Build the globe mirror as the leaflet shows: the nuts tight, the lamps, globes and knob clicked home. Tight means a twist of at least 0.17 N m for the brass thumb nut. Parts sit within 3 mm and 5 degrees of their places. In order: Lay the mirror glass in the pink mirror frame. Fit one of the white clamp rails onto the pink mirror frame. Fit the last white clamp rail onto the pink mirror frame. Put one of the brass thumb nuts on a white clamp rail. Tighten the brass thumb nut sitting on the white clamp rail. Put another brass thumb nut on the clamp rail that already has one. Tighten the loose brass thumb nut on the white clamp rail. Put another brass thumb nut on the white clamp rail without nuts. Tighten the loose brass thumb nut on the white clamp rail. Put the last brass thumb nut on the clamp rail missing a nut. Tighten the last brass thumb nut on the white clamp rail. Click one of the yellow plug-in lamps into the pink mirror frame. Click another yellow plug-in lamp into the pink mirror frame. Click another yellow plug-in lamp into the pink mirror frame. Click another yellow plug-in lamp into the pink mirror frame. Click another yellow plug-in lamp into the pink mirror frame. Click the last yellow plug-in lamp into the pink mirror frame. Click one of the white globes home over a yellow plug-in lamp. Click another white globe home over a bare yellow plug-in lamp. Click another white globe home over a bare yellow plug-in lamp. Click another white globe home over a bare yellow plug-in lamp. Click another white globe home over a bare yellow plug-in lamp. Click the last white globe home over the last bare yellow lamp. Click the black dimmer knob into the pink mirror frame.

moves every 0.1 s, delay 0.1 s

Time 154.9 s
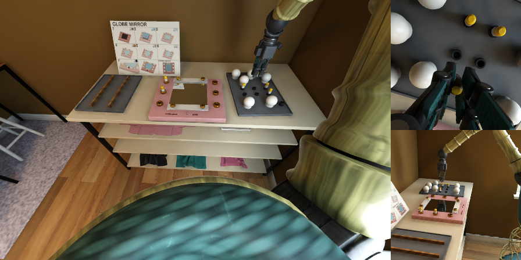C551 R576599427500600500508500400012e569468332 E481552

R446498484e471489491
R447499484e474491491
R448499484
R446500484
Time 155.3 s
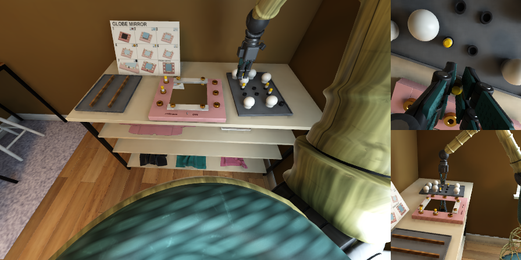C551 R553599420501600500508500400012e555464328 E481552

R446500483
R447499484e472494490
R448499484
R448500484
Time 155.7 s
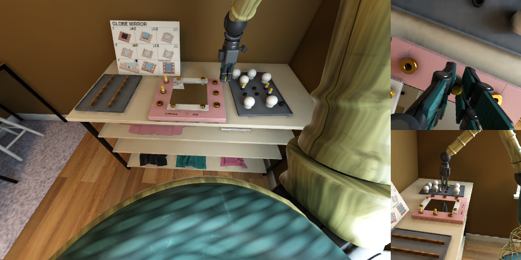C551 R533599414501600500508500400012e544461325 E481552

R447500484
R446499484e472498490
R447499483
R448499483
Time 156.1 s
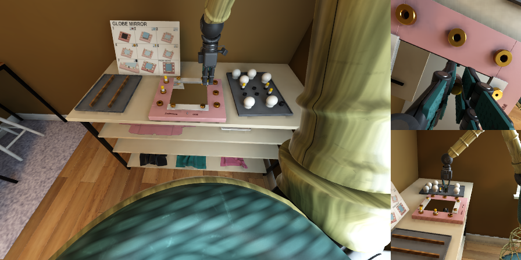C551 R507599406501600500508500400012e526460319 E481552

R447499484500500501500
R447499484
R448499484e473502489
R448499484e474503490
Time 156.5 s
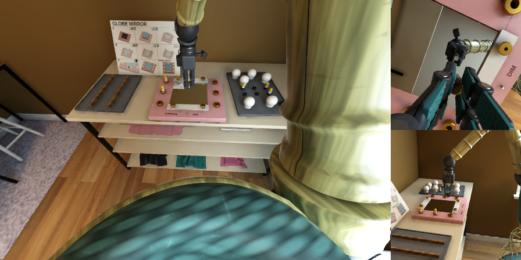C551 R484599399501600500508500400012e513461314 E481552

R448501484e473504490
R450508485
R456517486
R470523491e484512508
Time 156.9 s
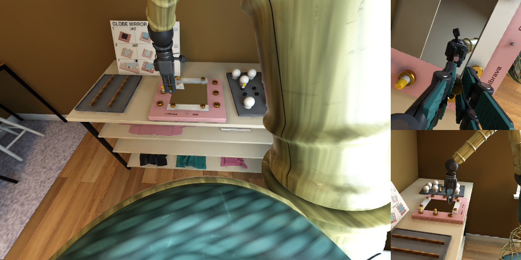C551 R465601393501600500508500400012e503463311 E481552

R482524495e499510517
R493514499e506505515
R498505500
hold
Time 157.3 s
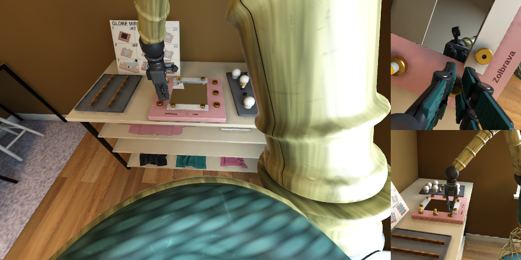C551 R458609391500600500508500400012e499467315 E481552

hold
R490502499
R481503498
R482503497
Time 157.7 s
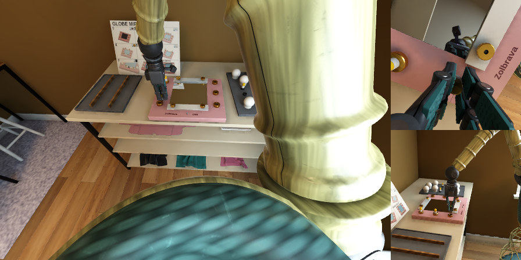C551 R455610391500600500508500400012e498467315 E481552

R490502498
R497503500
R499505500
R499507500
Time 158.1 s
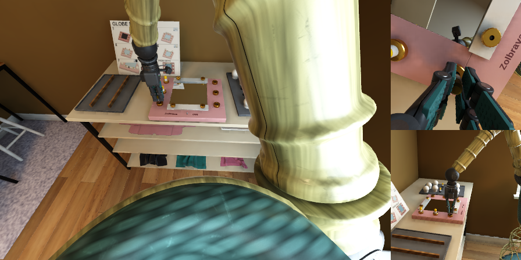C551 R452611390500600500508500400012e494469315 E481552

R500507500
R501509500
R500513500
R499512500
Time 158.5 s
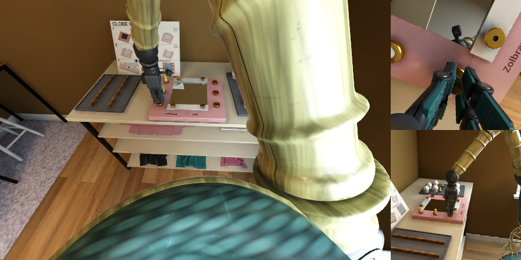C551 R452615391500600500508500400012e493470317 E481552

R500511499
R500511499
hold
hold
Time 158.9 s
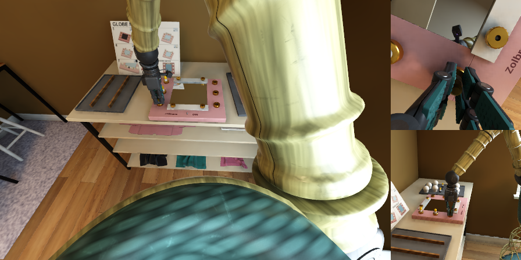C551 R451615391500600501508501400012e492471318 E481552

R500504500
R501499500
R501497500
hold
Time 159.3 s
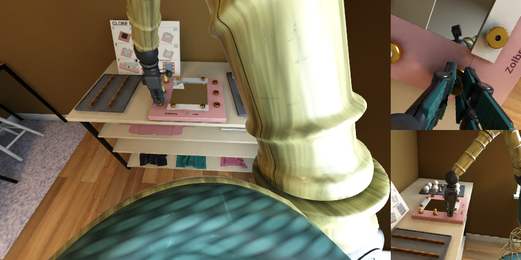C551 R452615391500600500508500400012e493471317 E481552

hold
R500497500500500500516
hold
hold
hold
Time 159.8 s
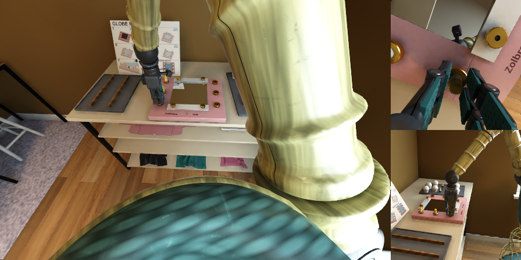C551 R452614391500600501508501400028e493471317 E481552

R500493500
R500480500e509492493
R508470501
R521466503
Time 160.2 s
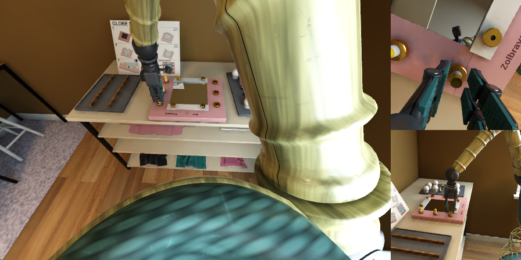C551 R453607391500600501508501400028e497467314 E481552

R535474505
R546487508
R553498509
R554501510e534493509
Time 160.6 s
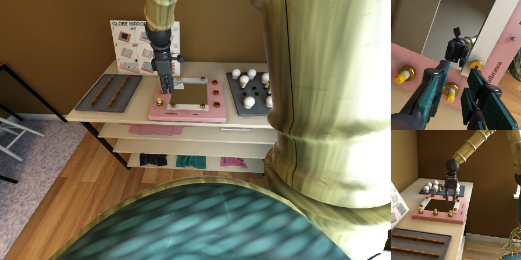C551 R471600394499600500508500400028e509461312 E481552

R554500509e534493509
R555500509e532494507
R555500509e532496506
R554501509e532497506
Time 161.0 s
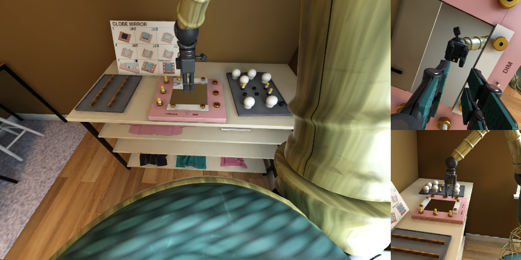C551 R495600398499600500508500400028e525459316 E481552

R554500510e531498506
R554500510e531498505
R554500509e531499505
R555500509e531500504
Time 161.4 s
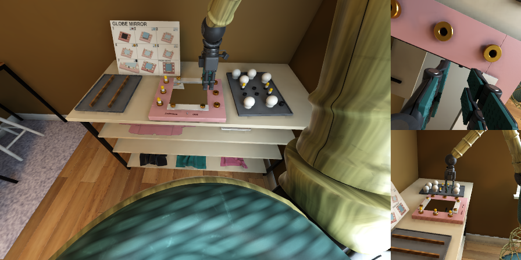C551 R519600402499600500508500400028e540458319 E481552

R555500509e531501504
R555500509e531502504
R554500510e531503504
R554500510e531504503
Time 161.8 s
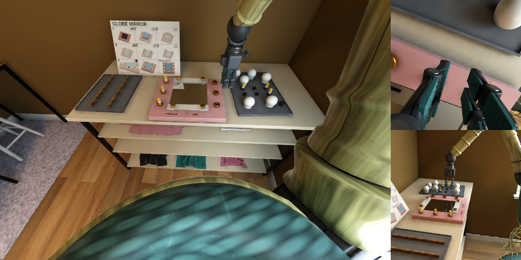C551 R543600406499600500508500400028e555459320 E481552

R554500509e531505503
R554499509e531505503
R554499509e530506503
R554500509e530508502
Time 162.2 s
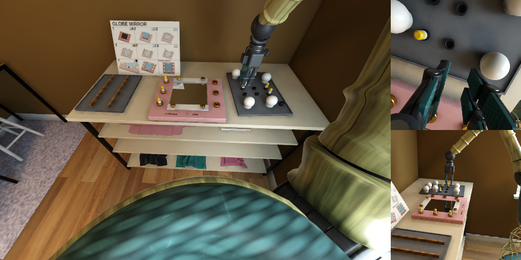C551 R566600410499600500508500400028e569461322 E481552

R554500510e530509502
R554500510e530509503
R553502509e529510504
R551506509e527513506
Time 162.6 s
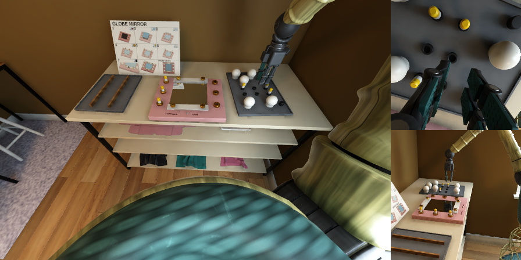C551 R587600414499600500508500400028e580464322 E481552

R543511507e523513507
R530515505e516512509
R516512503e508508508
R505505501e502503504
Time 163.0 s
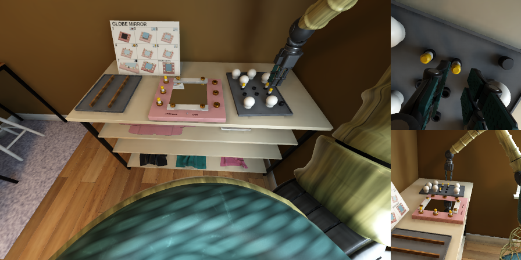C551 R604606417499600500508500400028e591471326 E481552

Re499500501
hold
hold
R499500500
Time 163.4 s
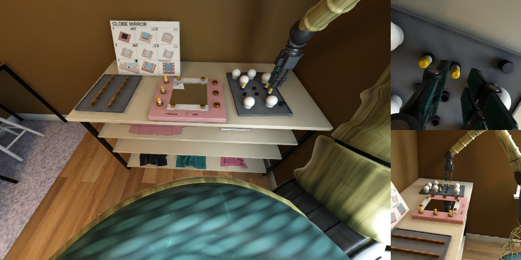C551 R604606417500600500508500400028e591471326 E481552

hold
hold
R498499500
hold
hold
